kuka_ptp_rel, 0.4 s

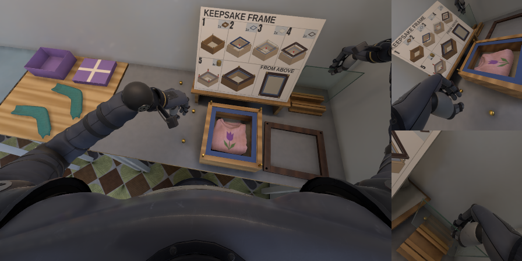R joints 34 54 -10 67 58 -66 -11, 594 -567 982, 0 0 -100, 100 -5 0, 0, tips 16 41 124, 22 53 126, 5 52 124, -12 49 122, -28 50 109. L joints 28 35 -50 128 35 -78 20, 407 57 953, 0 0 -100, -71 71 0, 12, tips 15 -33 125, 21 -60 126, 4 -60 125, -13 -61 121, -27 -63 109. Torso joints 780. Base. Head 0 66. Camera 110 0 1468, 41 0 -91, 0 -100 0

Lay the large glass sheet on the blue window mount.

R: PTP_REL {A1 0.38, A2 0.16, A3 -0.05, A4 0.34, A5 -0.06, A6 -0.53, A7 0.30}
L: PTP_REL {A1 -0.05, A2 0.08, A3 0.03, A4 0.06, A5 0.01, A6 0.05, A7 0.00}
L: GRIP(11.8)
